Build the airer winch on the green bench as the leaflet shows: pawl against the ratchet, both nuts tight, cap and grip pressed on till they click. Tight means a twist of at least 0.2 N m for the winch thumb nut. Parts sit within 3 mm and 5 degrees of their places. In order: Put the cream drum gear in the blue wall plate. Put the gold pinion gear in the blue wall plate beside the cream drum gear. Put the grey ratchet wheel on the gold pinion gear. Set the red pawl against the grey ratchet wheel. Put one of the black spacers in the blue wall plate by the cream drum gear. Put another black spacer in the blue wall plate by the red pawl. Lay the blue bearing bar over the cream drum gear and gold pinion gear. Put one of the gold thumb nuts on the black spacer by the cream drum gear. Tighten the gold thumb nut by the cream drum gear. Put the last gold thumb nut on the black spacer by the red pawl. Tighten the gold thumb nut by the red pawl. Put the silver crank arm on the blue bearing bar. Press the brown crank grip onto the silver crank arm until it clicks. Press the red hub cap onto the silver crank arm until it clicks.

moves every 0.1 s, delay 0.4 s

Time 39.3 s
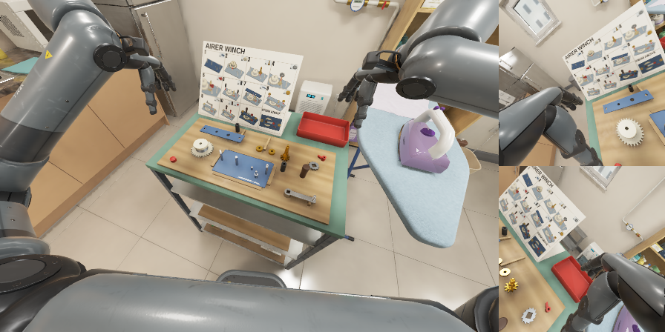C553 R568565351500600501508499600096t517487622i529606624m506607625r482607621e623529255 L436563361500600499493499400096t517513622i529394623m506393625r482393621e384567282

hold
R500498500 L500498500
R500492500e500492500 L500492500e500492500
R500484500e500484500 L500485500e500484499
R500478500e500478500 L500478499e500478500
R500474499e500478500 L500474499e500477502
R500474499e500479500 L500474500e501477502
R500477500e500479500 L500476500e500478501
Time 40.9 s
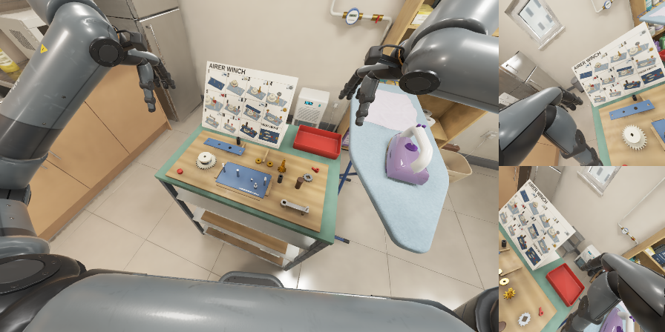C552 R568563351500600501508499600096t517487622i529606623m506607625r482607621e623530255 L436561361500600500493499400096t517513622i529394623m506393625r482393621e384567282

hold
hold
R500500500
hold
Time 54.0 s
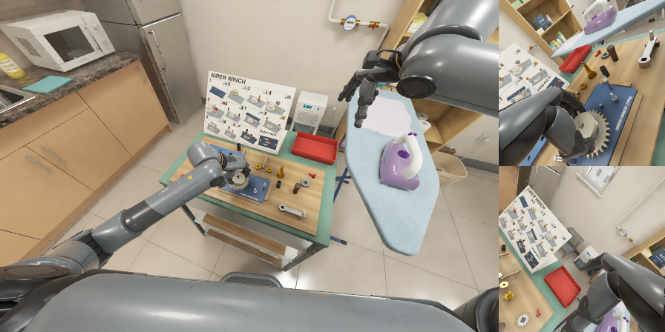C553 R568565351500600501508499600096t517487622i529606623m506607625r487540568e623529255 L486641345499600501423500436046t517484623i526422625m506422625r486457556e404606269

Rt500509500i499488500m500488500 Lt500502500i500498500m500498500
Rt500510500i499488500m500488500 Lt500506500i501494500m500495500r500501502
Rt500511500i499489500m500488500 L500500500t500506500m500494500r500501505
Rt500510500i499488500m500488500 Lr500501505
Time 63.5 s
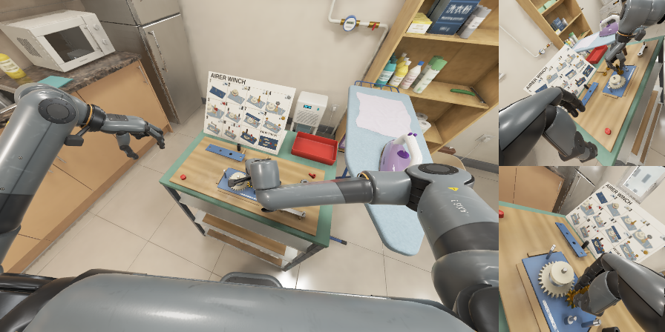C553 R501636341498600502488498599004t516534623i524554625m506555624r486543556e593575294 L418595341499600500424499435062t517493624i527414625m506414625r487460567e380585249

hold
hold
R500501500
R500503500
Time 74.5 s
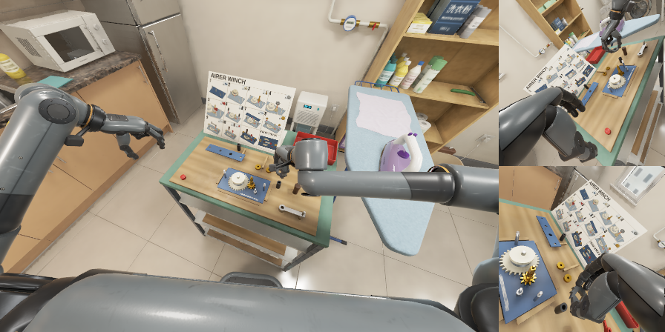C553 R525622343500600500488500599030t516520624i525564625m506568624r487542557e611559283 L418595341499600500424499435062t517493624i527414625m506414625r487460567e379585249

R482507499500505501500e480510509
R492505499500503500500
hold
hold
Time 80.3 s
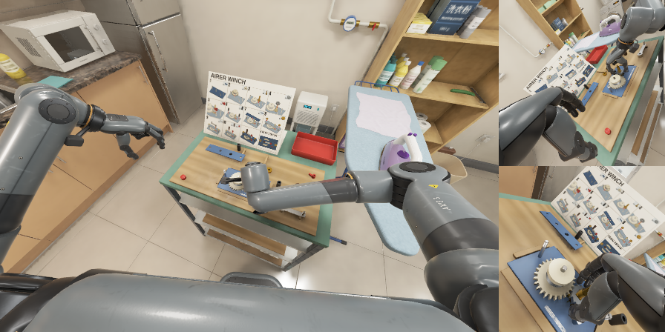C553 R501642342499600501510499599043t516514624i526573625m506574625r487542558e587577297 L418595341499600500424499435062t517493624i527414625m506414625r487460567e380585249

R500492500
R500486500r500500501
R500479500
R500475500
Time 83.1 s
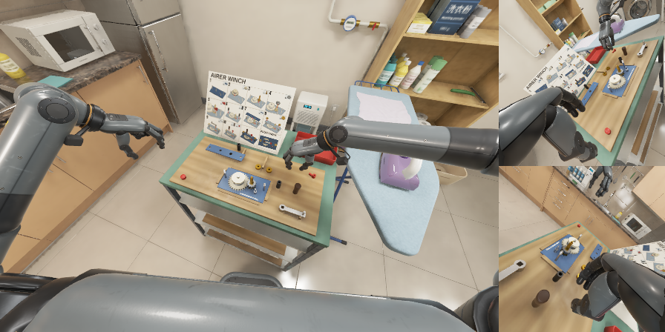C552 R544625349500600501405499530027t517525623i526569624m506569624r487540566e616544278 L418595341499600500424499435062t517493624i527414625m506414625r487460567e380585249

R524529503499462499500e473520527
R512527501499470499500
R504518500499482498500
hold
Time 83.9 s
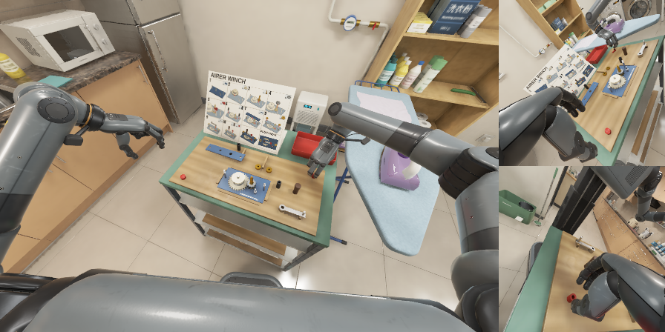C553 R569638352499600500430499429028t517524623i526569624m506569625r487540567e602561292 L418595341499600500424499435062t517493624i527414625m506414625r487460567e380585249

R500512499 L500500500
R500514499
R500511500
R500509500
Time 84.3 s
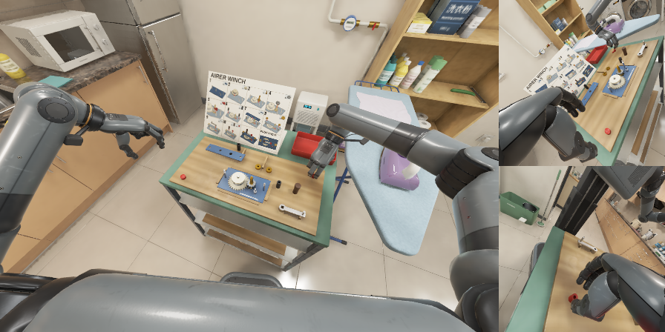C552 R569639352499600500430500428028t517524623i526569624m506569625r487540567e601561293 L418595341499600500424499435062t517493624i527414625m506414625r487460567e379585249

R500506500
R500503500
R500501500
hold
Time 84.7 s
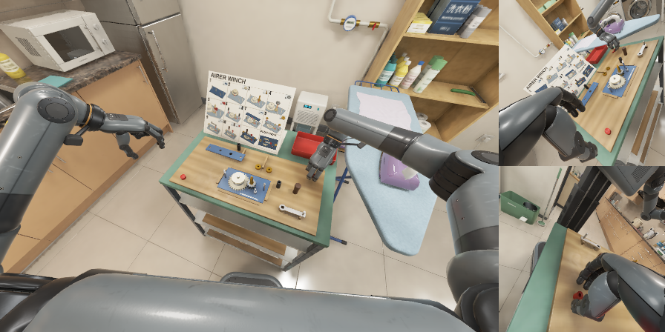C553 R569644352500600500430500428028t517524623i526569624m506569625r487540567e600564293 L418595341499600500424499435062t517493624i527414625m506414625r487460567e380585249

hold
Rt500504500i500496500m500495500
Rt500505500
Ri500495500m500495500
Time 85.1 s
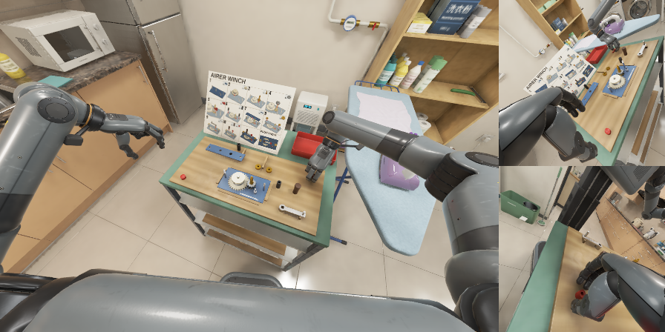C553 R569646352500600500430500428028t517524623i526569624m506569625r487540567e600565293 L418595341499600500424499435062t517493624i527414625m506414625r487460567e380585249

Rt500504500i500495500m500495500
Rt500503500i500495500m500495500
Rt500503500i500495500m500495500
Rt500504500i500495500m500494500
Rt500504500i500495500m500494500
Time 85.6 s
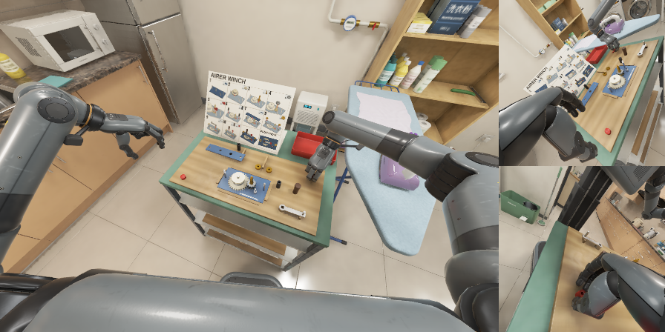C553 R569646352500600500430500428019t517529623i525564625m506564625r487540567e600565293 L418595341499600500424499435062t517493624i527414625m506414625r487460567e380585249

Rt500499500i500495500m500499499
Ri500495500
Rt500503500i500499500m500497499
Rt500508499i500499499m500495499r500500499
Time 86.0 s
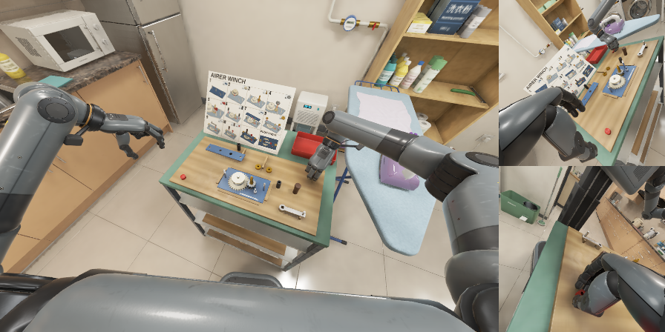C553 R569646352500600500430500428011t517532623i525559625m506559625r487540567e600565293 L418595341499600500424499435062t517493624i527414625m506414625r487460567e380585249

Rt501510498i500498499m500494499r500500497
Ri500498499
Rt500509498i500497499m500493498r500500497
Ri500496499r500500497
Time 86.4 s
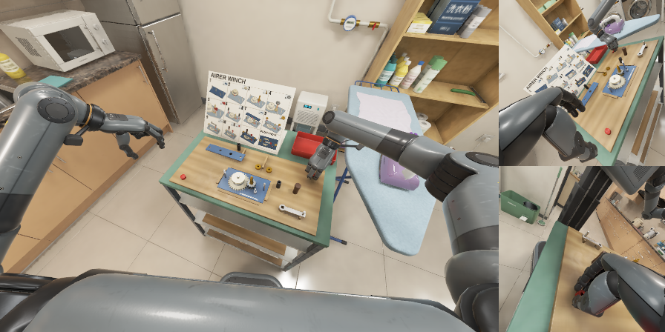C553 R569646352500600500430500428008t517531624i524554625m506557625r487540567e600565293 L418595341499600500424499435062t517493624i527414625m506414625r487460567e380585249

Rr500500497
hold
Rt500509497i500497499m500494497r500500497
R500498500500499500500
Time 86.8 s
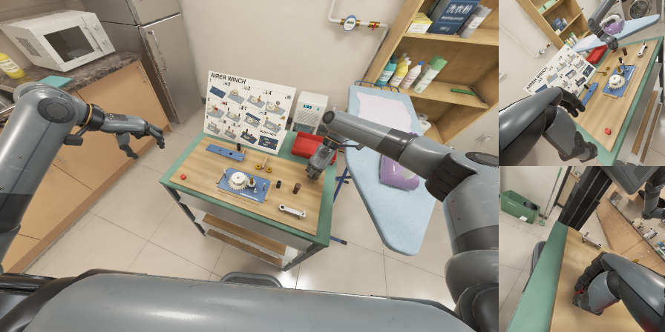C552 R569646352500600500430500428006t517533624i524554624m506557626r487540563e600565293 L418595341499600500424499435062t517493624i527414625m506414625r487460567e380585249

R500492500500498500500
R499483499500495500500r500501498
R497475498500492500500
R493469498500489500500e502483501
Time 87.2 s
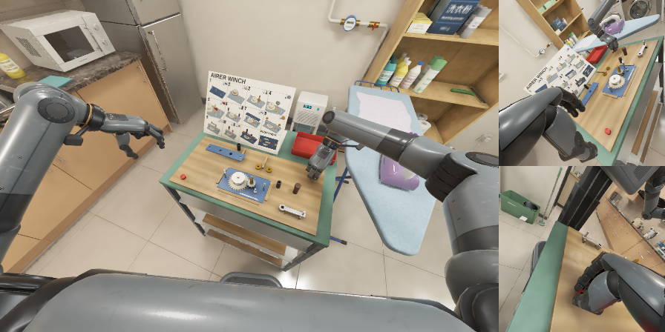C552 R569646352500600500430500428006t517533624i524554625m506556626r487540560e600565293 L418595341499600500424499435062t517493624i527414625m506414625r487460567e380585249

R485463496500487500500r500502499e500480504
R475464492500484500500
R463473488500483500500t500510497
R455485486499483499500t500511497m500493497
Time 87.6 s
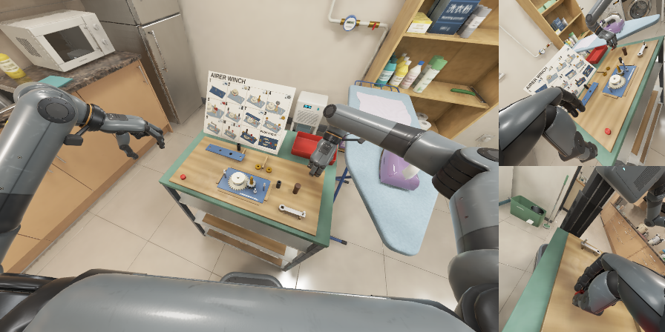C553 R568637351500600501437500422006t517533624i524554625m506557626r487541558e601562293 L418595341499600500424499435062t517493624i527414625m506414625r487460567e379585249

R450493485499482499500t500509498m500494497e481498515
R449498484499482500500
R449500484500482501500
R449500484500482500500t500510497m500493497
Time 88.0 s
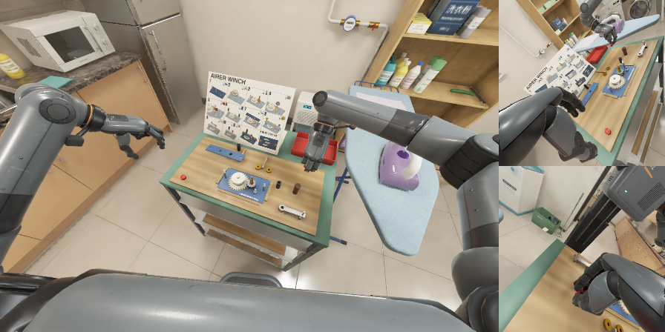C552 R556625348500600501457501410006t517533624i524554625m506557626r486543557e600556295 L418595341499600500424499435062t517493624i527414625m506414625r487460567e380585249

R449500484500482500500t500509497i500498499m500494497e468503516
R450501484500483500500e466501515
R451502485500483500500e464502513
R457506486500485500500
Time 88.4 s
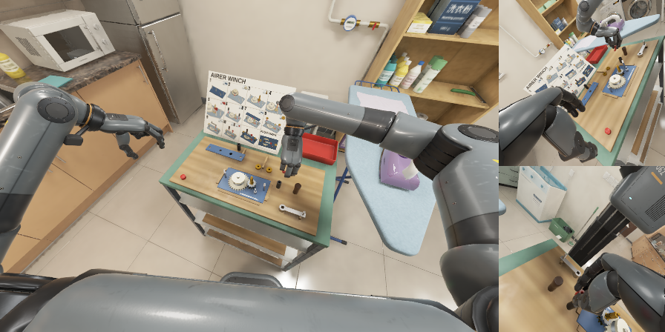C553 R534623341500600501483501401006t517533624i524554625m506557626r486543557e591556301 L418595341499600500424499435062t517493624i527414625m506414625r487460567e380585249

R470515491500489501500
R484522495500493501500
R495522498
R500517499
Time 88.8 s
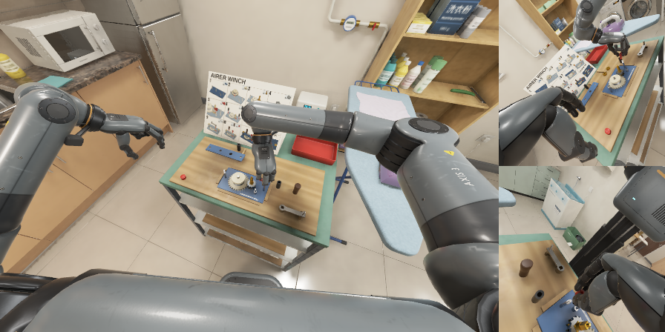C553 R512624334501600501510501400006t517533624i524554624m506557626r486543557e576558307 L418595341499600500424499435062t517493624i527414625m506414625r487460567e380585249

hold
R500502500
hold
hold
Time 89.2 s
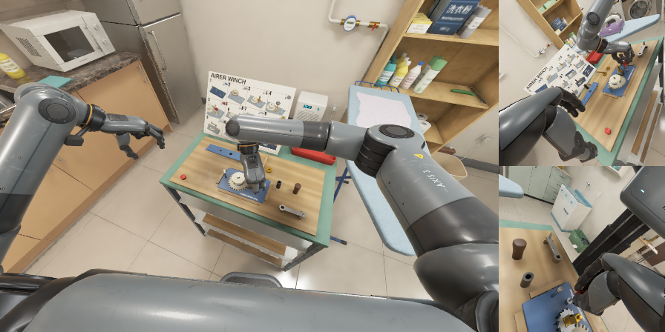C553 R506633332501600501518500402006t517533624i524554624m506557626r486543557e567562309 L418595341499600500424499435062t517493624i527414625m506414625r487460567e380585249

R500501501
R500503501500500499500
R500505501
R500506500
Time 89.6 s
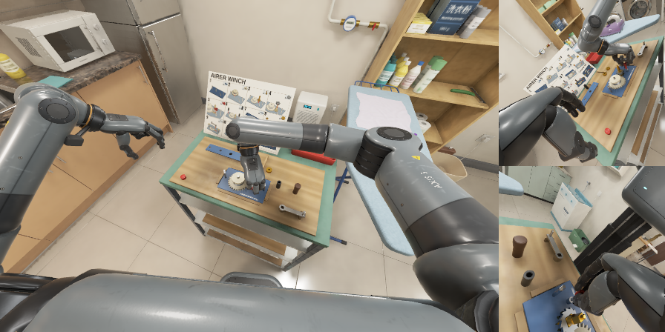C552 R506634332500600501518501402006t517533624i524554624m506557626r486543557e567564309 L418595341499600500424499435062t517493624i527414625m506414625r487460567e380585249

R500505500
R500503500
R500502500
hold
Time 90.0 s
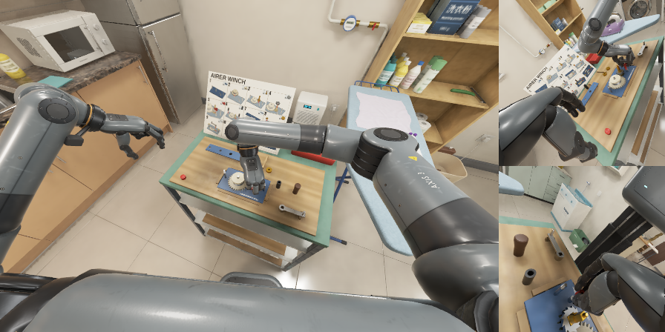C553 R506636333501600501518500402006t517533624i524554624m506557626r486543557e566564309 L418595341499600500424499435062t517493624i527414625m506414625r487460567e380585249

hold
hold
R500503500
R501507500
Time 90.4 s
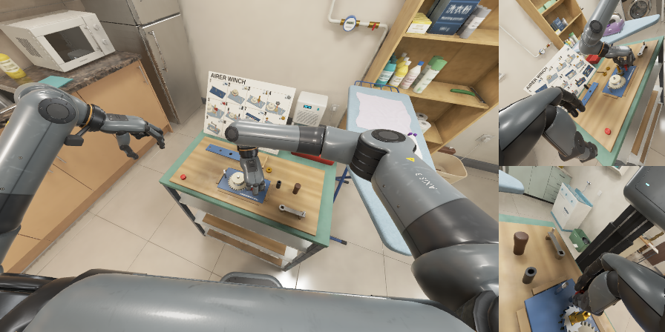C552 R506637333501600501518500402006t517533624i524554624m506557626r486543557e566565309 L418595341499600500424499435062t517493624i527414625m506414625r487460567e380585249

R501508500
R500506500
R500504500
hold
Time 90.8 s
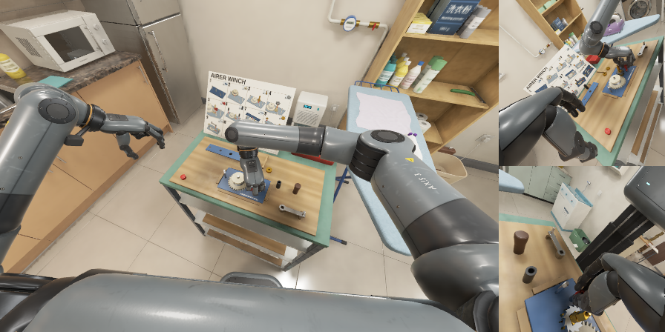C552 R506638333501600501518500402006t517533624i524554624m506557626r486543557e565565309 L418595341499600500424499435062t517493624i527414625m506414625r487460567e380585249

R500502500i500496499m500492497
Rt500509497i500496498
Rt500510497i500495498m500491496
hold
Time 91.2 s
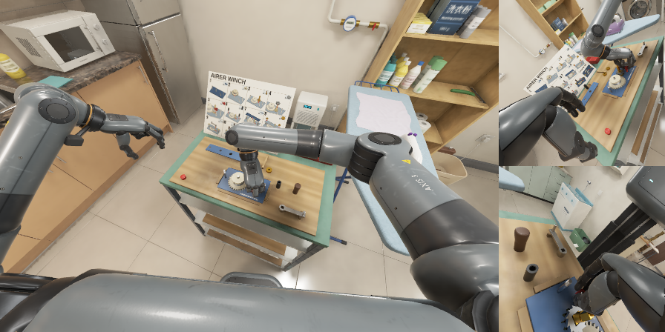C552 R506640333501600501518501402005t517534623i524554625m506557626r486543557e565567308 L418595341499600500424499435062t517493624i527414625m506414625r487460567e380585249

hold
hold
hold
hold
hold
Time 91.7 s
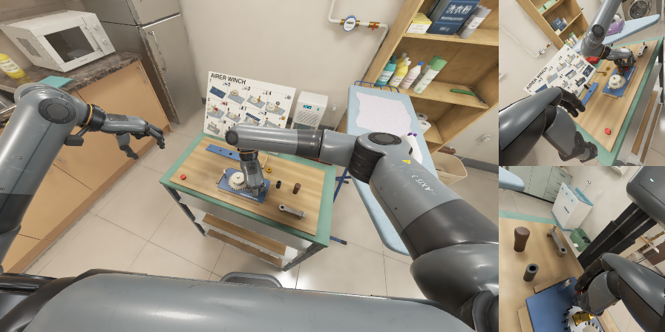C552 R506641333501600501518501402005t517534623i524554624m506557626r486543557e565567308 L418595341499600500424499435062t517493624i527414625m506414625r487460567e380585249

R500501500500507500500e504498500
R500501500500514500500
R500501500500516500500
R500500500500515500500
R500500500500510500500t499509498i500497499m500492497
Rt499508498m500493497
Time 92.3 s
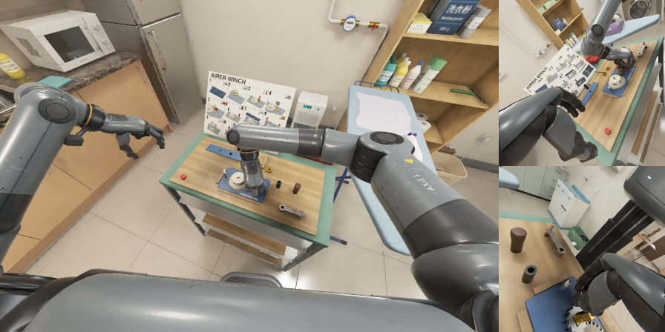C552 R506640333501600501511501401005t517534623i524554624m506557626r486543557e566566308 L418595341499600500424499435062t517493624i527414625m506414625r487460567e380585249

Ri500498499
hold
Rt500506498m500494497
Rt500502500i500499500m500498499
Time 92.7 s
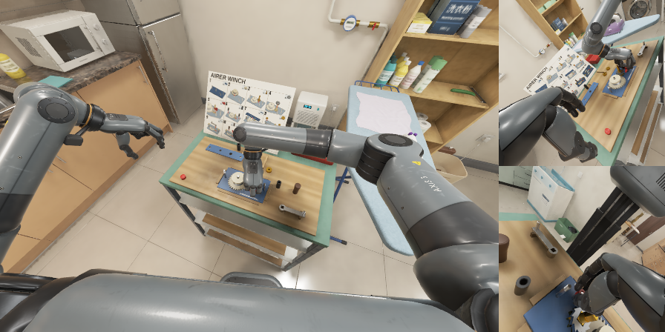C552 R506640332502600501493501400005t517534624i524554624m506557626r486543557e569567307 L418595341499600500424499435062t517493624i527414625m506414625r487460567e379585249

Rt500499500i500501500m500501500
Rt500499500i500501500m500501500
Rt500498500i500502500m500502500
Rt500497500i500502500m500502500
Rt499495500i500504500m500504500
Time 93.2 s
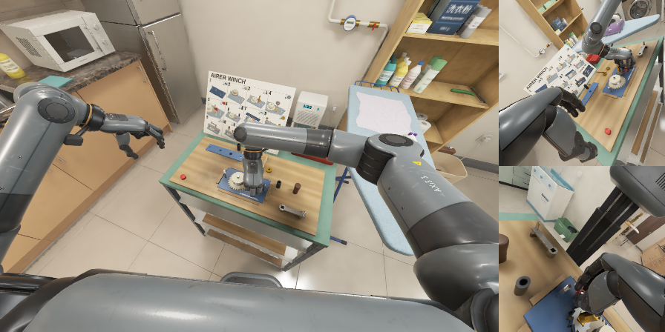C552 R506640332501600501493501400006t517534624i524555624m506557626r486543557e570567307 L418595341499600500424499435062t517493624i527414625m506414625r487460567e380585249

Rt499494500
Rt499493500
hold
Rt499493501
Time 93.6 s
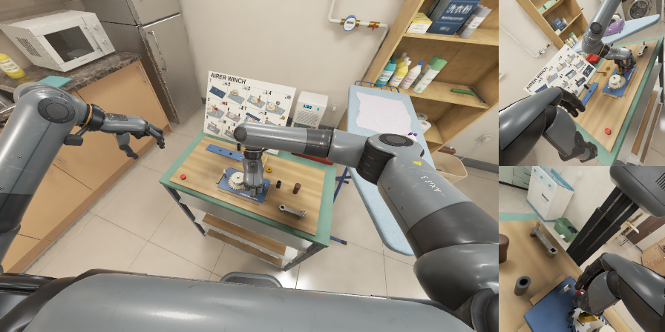C552 R506640332501600501493501400010t518533623i524557624m506560626r486543557e570567307 L418595341499600500424499435062t517493624i527414625m506414625r487460567e380585249

R500500501t498494501
R500499501t498493501
R500494501
R500487501t498494501
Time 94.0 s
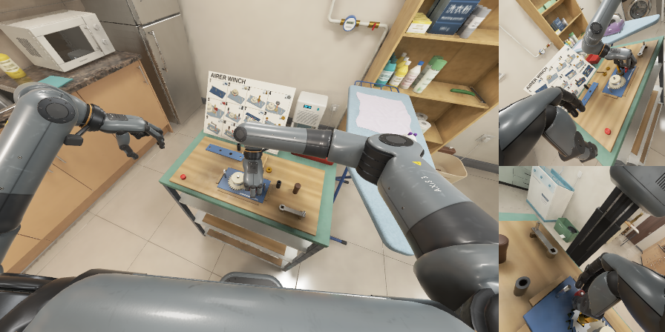C552 R506640332501600501493501400015t518530623i525560624m506563626r486543557e570567307 L418595341499600500424499435062t517493624i527414625m506414625r487460567e380585249

R500480501
R500476499t500504500i500502500m500501499r500499504e506486501
R500476499t501507500m500500499r500498506
R500479500i500502500m500500499r500498507
